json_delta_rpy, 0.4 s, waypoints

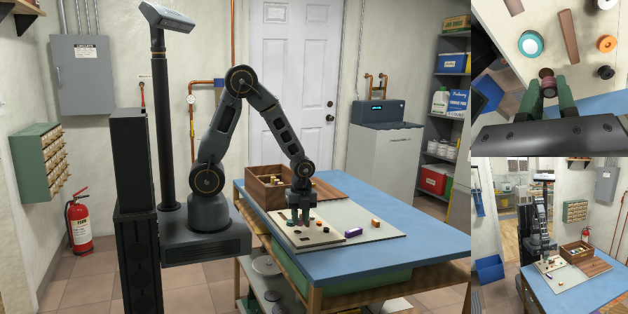R 363 -61 69, 0 0 -100, 99 -17 0, 23. Base. Camera -107 -965 561, 25 93 -26, 96 -26 -1

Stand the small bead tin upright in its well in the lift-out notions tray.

{"arm": {"position": {"x": -5.7, "y": 0.4, "z": -19.0}, "rotation": {"roll": 0.0, "pitch": 0.2, "yaw": 0.0}, "grip": 0.00}}
